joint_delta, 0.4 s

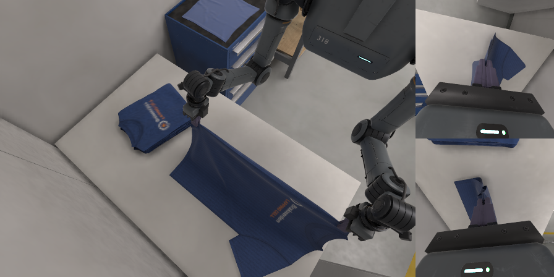R joints 8 0 10 117 1 -115 -101, 464 -313 246, 17 0 -99, -99 0 -17, 4. L joints 8 -2 13 116 -3 -115 -100, 459 321 239, 16 0 -99, 99 0 16, 4. Torso joints 558. Base. Camera 735 18 1029, -28 -29 -91, -63 78 -5

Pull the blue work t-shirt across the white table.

R528503497466494508508497 L526507494466500508507496 B483499500
